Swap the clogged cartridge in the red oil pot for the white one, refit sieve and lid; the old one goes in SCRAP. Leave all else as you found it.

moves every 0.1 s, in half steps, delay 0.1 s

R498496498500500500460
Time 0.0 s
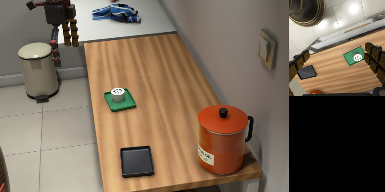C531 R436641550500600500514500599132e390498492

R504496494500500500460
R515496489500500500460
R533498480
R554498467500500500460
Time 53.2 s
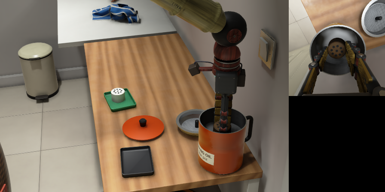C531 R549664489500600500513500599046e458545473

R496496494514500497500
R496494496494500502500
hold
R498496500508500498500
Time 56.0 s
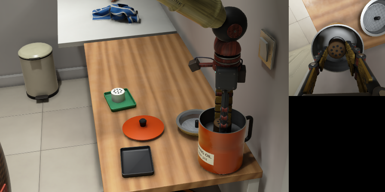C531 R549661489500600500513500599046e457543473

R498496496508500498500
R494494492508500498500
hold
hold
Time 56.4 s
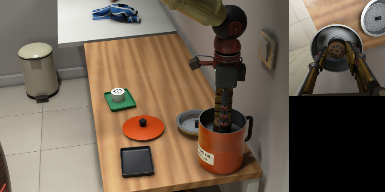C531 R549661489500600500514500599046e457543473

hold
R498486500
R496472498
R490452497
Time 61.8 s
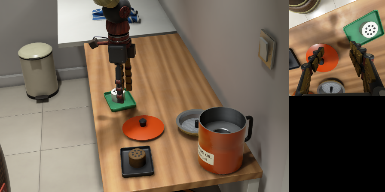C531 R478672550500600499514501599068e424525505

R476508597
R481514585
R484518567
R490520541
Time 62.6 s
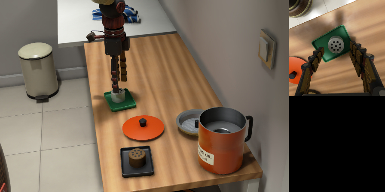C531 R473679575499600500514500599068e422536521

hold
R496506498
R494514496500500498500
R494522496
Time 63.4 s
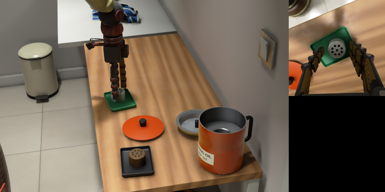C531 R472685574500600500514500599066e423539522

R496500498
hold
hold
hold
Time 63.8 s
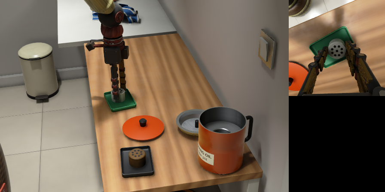C531 R472686574501600500514500599046e423540522

R498484498
R500470498
R507450490
R515436479
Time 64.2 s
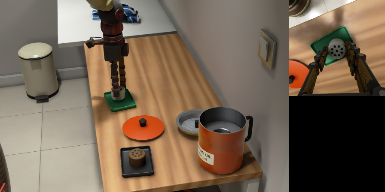C531 R472683574501600500514500599046e423538522

R534430460
R551434441
R564442430500500502500
R566450424
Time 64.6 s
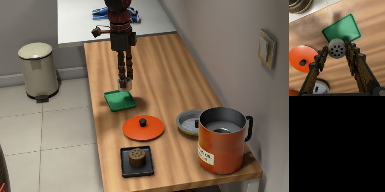C531 R481669564500600501513499599046e423530514

R566456424
R567460422
R569462422
R569462420
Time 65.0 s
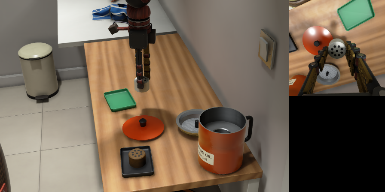C531 R496661548499600501513499599046e428525503

R569466420
R569468420
R569468420
R569468420
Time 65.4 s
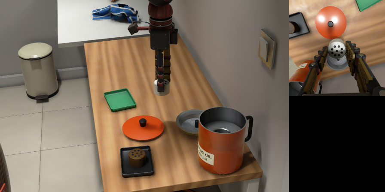C531 R512654531500600501513499599046e434524493

R569472418
R571472418
R571474418
R569476420
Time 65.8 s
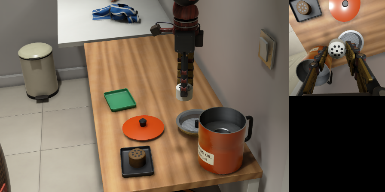C531 R527649513499600501513499599046e441526485

R569478420
R569482420
R562492425
R552502437
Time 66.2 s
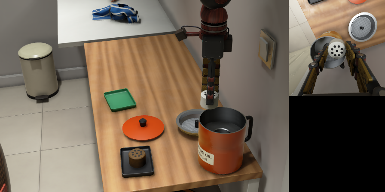C531 R543645496499600501513499599046e449531476

R532510460
R513514479
hold
R496498498
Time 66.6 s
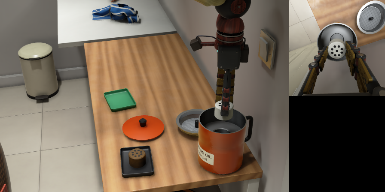C531 R550648489500600500513500599046e454537472

hold
hold
R498506498
R498518500
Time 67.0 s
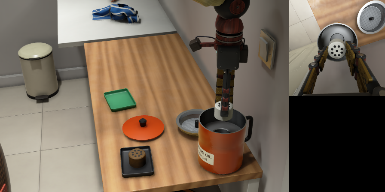C531 R549648489500600500513500599046e454537472

R498536500
R498548502
R494550500
R496540500
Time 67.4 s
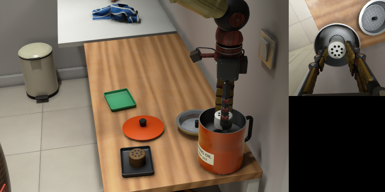C531 R550658489499600500513500599046e456541473

R496526498
R496518498
R496516498
R496516498
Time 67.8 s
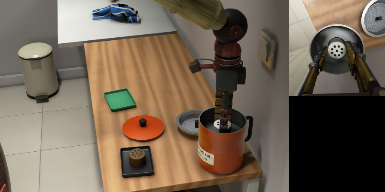C531 R549664489500600500513500599046e458545473

R498516500
R498520498
R498520498
R498516498
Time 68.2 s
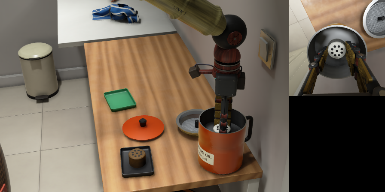C531 R549667489500600500513500599046e459547473

R498516498
hold
hold
R498514500
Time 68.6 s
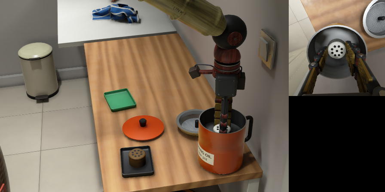C531 R549667489500600500513500599046e459548473

R496510498
R496506498
R496502498500500500514
hold
hold
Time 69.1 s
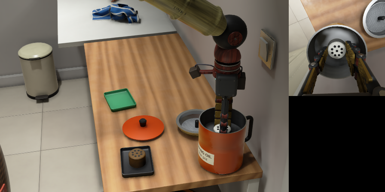C531 R550667489500600500513500599046e459548473

hold
hold
R496494498500500498500
hold
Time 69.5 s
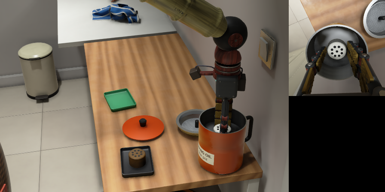C531 R550668489500600500513500599059e459548473

hold
R496494500
R498486500
R498472500500500500474
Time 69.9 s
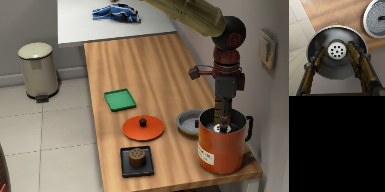C531 R549668489500600500513500599060e459547473

R498452500
R496438504
R489436525
R481444551
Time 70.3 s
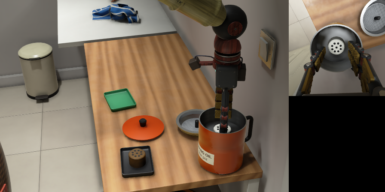C531 R549660490500600500513500599060e456542473

R476454579
R471466594
R466486600
R467508596
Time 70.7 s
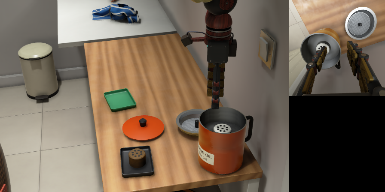C531 R545650505500600500513500599050e452537481

R469538584
R474564571
R481584551
R486594533
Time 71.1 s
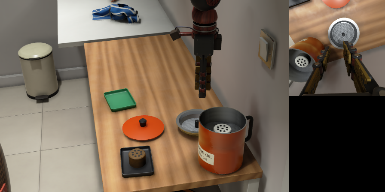C531 R539658524500600499514501599034e451541491

R491590518
R494578508
R496554502
R496532498
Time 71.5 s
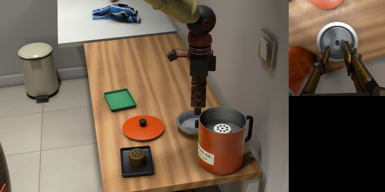C531 R537678530500600500514501599034e455553495

R496510498
R496500498
hold
hold
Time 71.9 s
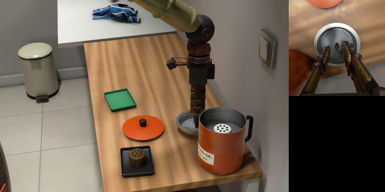C531 R537682530500600500514500599034e455556496

R498506498
R498516498
R498526498
R500526498500500500466
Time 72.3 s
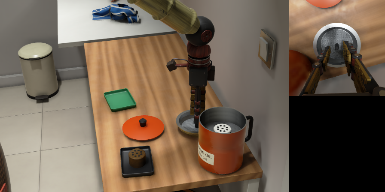C531 R537685530500600500513500599034e456557496

R498524498
R496516498
R496506498
hold
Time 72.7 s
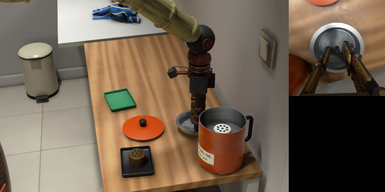C531 R537690530500600500514500599032e457561497

hold
R498496500
hold
hold
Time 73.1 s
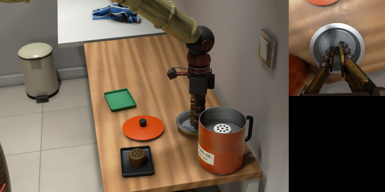C531 R537691530500600500514500599011e457562497

R498486498
R498474498
R498450498
R498428496
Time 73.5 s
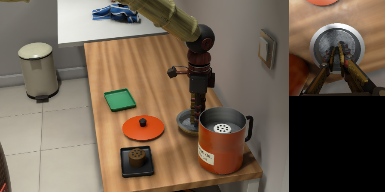C531 R537689530500600500513500599010e457560496

R500406494
R500396492
R503394488
R505394482
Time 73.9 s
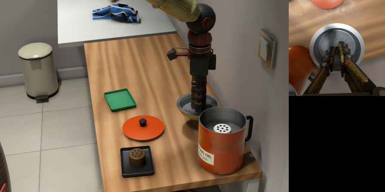C531 R537672529500600500513500599010e453549494

R510400470
R512408459
R519432445
R522460435
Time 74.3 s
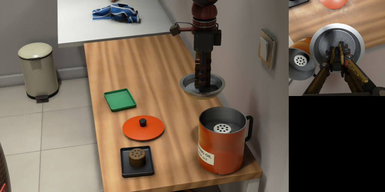C531 R540651523500600500513500599010e450538489

R526494423
R529512415
R527520419
R522514433
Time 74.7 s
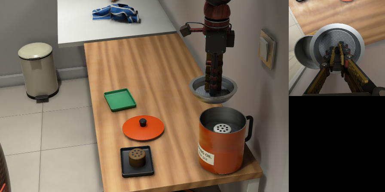C531 R546649508499600500513500599010e453538482

R513510453
R506504472
R501498486
hold
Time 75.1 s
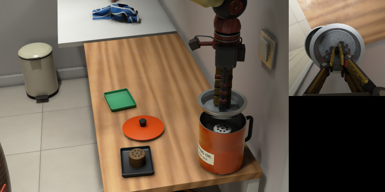C531 R550652497500600500513500599010e455541477

hold
hold
R497496490
R497498480
R496502468
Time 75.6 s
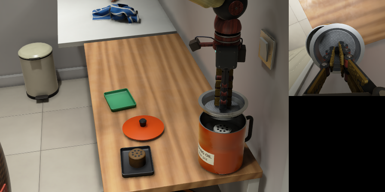C531 R550652496500600500513500599010e455541476

R494508462
R494518472
R495526486
R496528496
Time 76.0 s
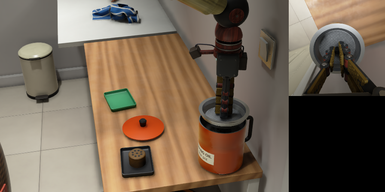C531 R549655489500600500513500599010e456540473

R498522500500500498515
R498512500
R496506498
R496502498
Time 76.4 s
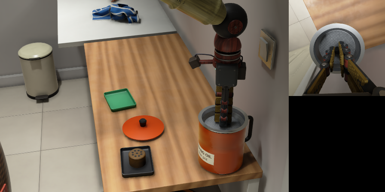C531 R549661489500600500514500599012e457543473

R496502498
hold
hold
hold
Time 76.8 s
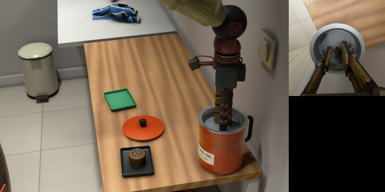C531 R549661489500600500514500599025e457544473

R496484498
R496470498500500500521
R494450502
R488440507
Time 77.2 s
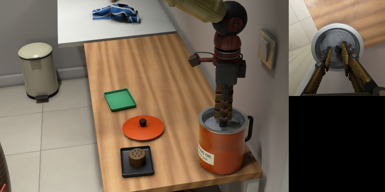C531 R549658489500600500514500599025e456542473

R467446522
R446462537
R425484552
R414500561
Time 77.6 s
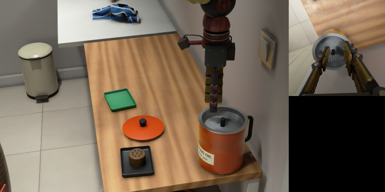C531 R541649495501600500514500599040e450533475

R412512563
R412520561
R412526561
R414530561
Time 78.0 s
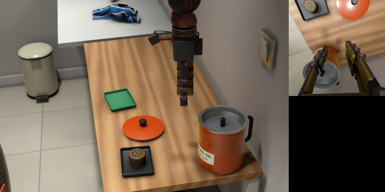C531 R522653509501600500514500599046e440525481

R417536559
R419544558
R423554554
R429564546
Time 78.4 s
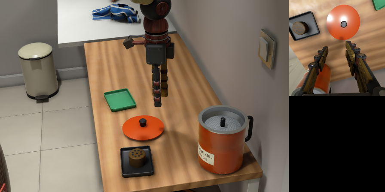C531 R505662522501600499514500599046e434523489

R446570533
R465566522
R481550511
R494530504
